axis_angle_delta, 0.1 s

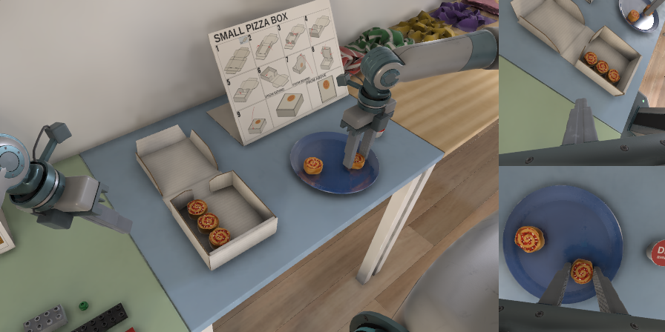R 494 -274 766, 0 0 -100, 4 -100 0, 44. L 527 305 863, 2 -47 -88, -68 -65 33, 0. Base. Camera 71 332 1421, 59 -39 -71, -54 -84 1

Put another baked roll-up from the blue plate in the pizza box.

right position: 0.0 -0.1 1.7; rotation: 0.78 -0.62 0.01 0.5; gripper: 4.2
left position: 0.0 0.0 0.0; gripper: 0.0
base: 0.0 0.0 0.0
